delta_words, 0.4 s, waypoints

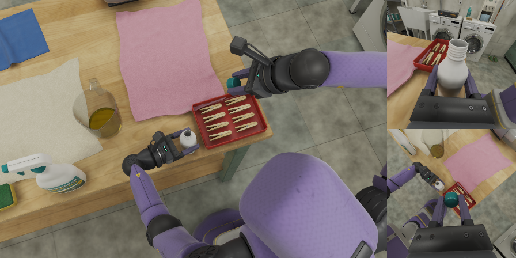R 92 640 327, -59 77 24, 27 -9 96, 26. L -5 924 293, 88 11 47, 47 0 -88, 45. Camera 994, 0 94 33, 100 0 0

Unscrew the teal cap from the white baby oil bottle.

R near 1 close 26 L down 2 near 1 tipaway 0 open 23
